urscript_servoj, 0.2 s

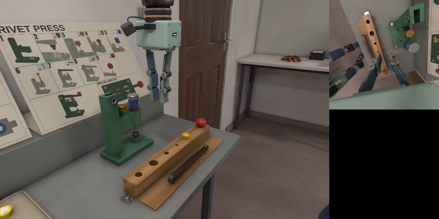R joints -47 46 -52 97 -138 -58 74, 539 97 196, 1 0 -100, 100 -6 1, 20. Torso joints 423. Base. Camera 222 540 375, 52 -77 -38, -83 -55 -1
servoj([-0.8214, 0.7967, -0.9152, 1.6944, -2.4097, -1.0175, 1.2841])
rq_move(218)
set_torso([0.423])
set_base([0.000, 0.000, 0.0000])

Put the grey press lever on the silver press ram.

servoj([-0.8798, 0.7731, -0.9003, 1.8489, -2.3759, -0.9104, 1.2472])
